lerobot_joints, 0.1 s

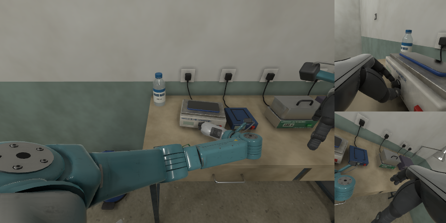R joints 111 13 -76 90 63 -97 72, 567 -10 267, 0 0 -100, 100 0 0, 96, tips 15 -12 123, 21 106 124, 4 106 125. L joints 61 1 -44 50 -36 -114 152, 636 287 35, 54 57 -62, 55 -80 -25, 10, tips 16 -29 124, 17 -63 126, 7 -45 62. Torso joints 226. Camera 164 61 494, 57 56 -60, 70 -71 0
{"right_j1.pos": 111.1, "right_j2.pos": 13.1, "right_j3.pos": -75.9, "right_j4.pos": 89.9, "right_j5.pos": 63.2, "right_j6.pos": -96.6, "right_j7.pos": 72.0, "right_grip.pos": 100, "right_thumb_x.pos": 15.0, "right_thumb_y.pos": -12.0, "right_thumb_z.pos": 123.1, "right_index_x.pos": 21.2, "right_index_y.pos": 105.6, "right_index_z.pos": 124.3, "right_middle_x.pos": 4.0, "right_middle_y.pos": 106.3, "right_middle_z.pos": 125.3, "left_j1.pos": 60.9, "left_j2.pos": 0.6, "left_j3.pos": -43.8, "left_j4.pos": 50.3, "left_j5.pos": -35.5, "left_j6.pos": -113.9, "left_j7.pos": 151.7, "left_grip.pos": 11, "left_thumb_x.pos": 16.2, "left_thumb_y.pos": -29.0, "left_thumb_z.pos": 124.4, "left_index_x.pos": 16.6, "left_index_y.pos": -63.3, "left_index_z.pos": 125.8, "left_middle_x.pos": 6.9, "left_middle_y.pos": -45.0, "left_middle_z.pos": 62.3, "t1.pos": 226.1}

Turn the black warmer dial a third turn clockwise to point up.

{"right_j1.pos": 111.2, "right_j2.pos": 13.1, "right_j3.pos": -75.8, "right_j4.pos": 90.0, "right_j5.pos": 63.2, "right_j6.pos": -96.7, "right_j7.pos": 72.0, "right_grip.pos": 100, "right_thumb_x.pos": 15.0, "right_thumb_y.pos": -12.0, "right_thumb_z.pos": 123.1, "right_index_x.pos": 21.2, "right_index_y.pos": 105.6, "right_index_z.pos": 124.3, "right_middle_x.pos": 4.0, "right_middle_y.pos": 106.3, "right_middle_z.pos": 125.3, "left_j1.pos": 57.4, "left_j2.pos": -0.8, "left_j3.pos": -38.7, "left_j4.pos": 56.0, "left_j5.pos": -43.2, "left_j6.pos": -115.7, "left_j7.pos": 147.2, "left_grip.pos": 15, "left_thumb_x.pos": 15.7, "left_thumb_y.pos": -24.1, "left_thumb_z.pos": 124.3, "left_index_x.pos": 16.0, "left_index_y.pos": -68.9, "left_index_z.pos": 125.8, "left_middle_x.pos": 6.9, "left_middle_y.pos": -44.6, "left_middle_z.pos": 64.8, "t1.pos": 225.9}
